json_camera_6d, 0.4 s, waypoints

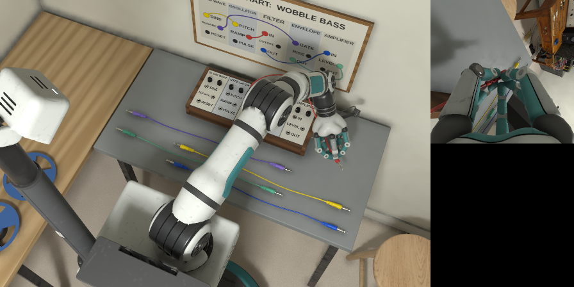R 386 38 1624, 25 88 40, -61 47 -64, 11, tips 0 -19 145, 10 -5 142, 7 9 142, -7 9 141, -17 -2 145. Base. Camera 2347, -3 -48 -88
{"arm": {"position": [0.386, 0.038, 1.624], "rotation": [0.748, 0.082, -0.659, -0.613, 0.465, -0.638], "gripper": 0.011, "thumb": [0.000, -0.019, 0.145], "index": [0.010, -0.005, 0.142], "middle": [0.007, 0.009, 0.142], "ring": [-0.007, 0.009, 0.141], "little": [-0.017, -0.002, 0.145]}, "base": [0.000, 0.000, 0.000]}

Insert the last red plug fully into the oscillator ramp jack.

{"arm": {"position": [0.356, -0.003, 1.595], "rotation": [0.529, 0.144, -0.836, -0.750, 0.541, -0.381], "gripper": 0.000, "thumb": [0.000, -0.012, 0.142], "index": [0.009, -0.004, 0.142], "middle": [0.005, 0.008, 0.141], "ring": [-0.006, 0.008, 0.141], "little": [-0.008, -0.009, 0.141]}, "base": [0.000, 0.000, 0.000]}
